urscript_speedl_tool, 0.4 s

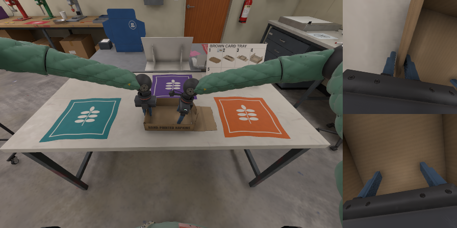R 45 570 548, -27 96 1, 2 0 100, 90. L -138 557 551, 0 100 0, 100 0 -2, 21. Base. Head 0 45. Camera 588, 0 71 70, 100 0 0

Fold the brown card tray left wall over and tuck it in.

speedl(in_tool([0.000, 0.000, 0.000, 0.00, 0.00, 0.00]), a=5) # right
rq_move(47) # right
speedl(in_tool([0.000, 0.002, -0.002, 0.00, 0.00, 0.00]), a=5) # left
rq_move(186) # left
set_base([0.000, 0.000, 0.000])
set_head([0.00, 0.00])
